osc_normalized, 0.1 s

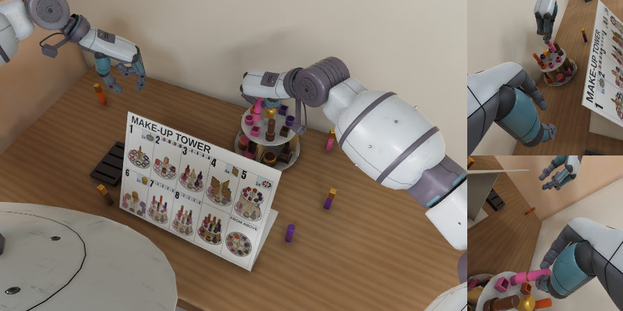R 772 57 256, 43 19 -89, 0 98 20, 4, tips 22 39 153, 25 72 155, 9 56 78. L 661 382 287, 0 0 -100, -58 81 0, 17, tips 22 -32 153, 23 -84 155, 9 -54 92. Base. Camera 134 -163 923, 54 25 -80, 40 -91 -1

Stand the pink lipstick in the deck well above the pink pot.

[0.055, 0.063, -0.058, -0.048, -0.049, 0.028, 1.00, 0.000, 0.000, 0.000, 0.000, 0.000, 0.000, 0.000, 0.000, 0.000, 0.000, 0.000, 0.000, 0.000, 0.000, 0.000, 0.72, 0.000, 0.000, 0.000, 0.000, 0.000, 0.000, 0.000, 0.000, 0.000, 0.000, 0.000, 0.000]
